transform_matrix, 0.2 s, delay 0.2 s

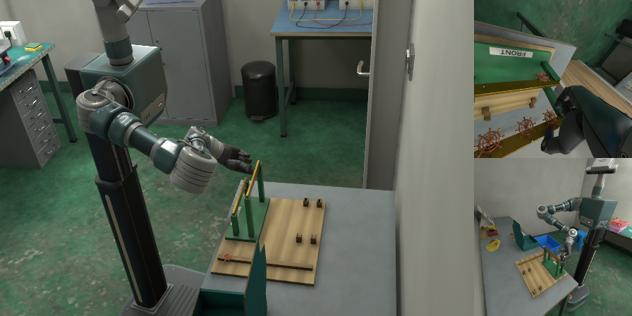R 395 96 951, 96 5 -29, -24 67 -70, 25, tips 17 19 107, 17 73 108, 6 45 66, -10 43 58, -22 41 52. Base. Camera 956 -1072 1938, -38 72 -58, 91 40 -10
matrix: -0.159 -0.242 0.957 0.395 -0.740 0.671 0.046 0.096 -0.653 -0.701 -0.285 0.951; gripper: 0.025; thumb: 0.017 0.019 0.107; index: 0.017 0.073 0.108; middle: 0.006 0.045 0.066; ring: -0.010 0.043 0.058; little: -0.022 0.041 0.052
base: 0.000 0.000 0.000

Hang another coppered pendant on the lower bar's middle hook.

matrix: -0.159 -0.242 0.957 0.384 -0.740 0.671 0.046 0.093 -0.653 -0.701 -0.286 0.959; gripper: 0.029; thumb: 0.016 0.017 0.107; index: 0.016 0.077 0.107; middle: 0.006 0.044 0.073; ring: -0.010 0.041 0.064; little: -0.021 0.039 0.059
